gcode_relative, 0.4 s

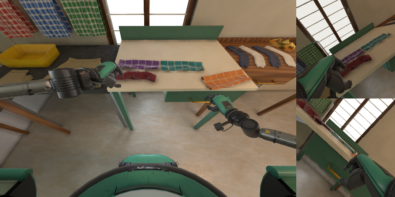R 434 -340 812, 51 4 -86, 84 18 51, 13, tips 15 27 124, 15 67 126, 7 43 74, -10 41 66, -21 39 60. L 454 127 973, 31 -23 -92, -93 14 -35, 19, tips 15 -23 124, 15 -71 125, 6 -43 74, -10 -40 66, -22 -39 60. Base. Head 0 48. Camera 128 0 1292, 58 0 -82, 0 -100 0

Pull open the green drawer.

T1 G91 G1 X19.3 Y-8.2 Z-29.4 A2.4 B-2.8 C-6.5 S13.1
T2 G91 G1 X0.0 Y0.0 Z0.0 A0.0 B0.0 C0.0 S19.3
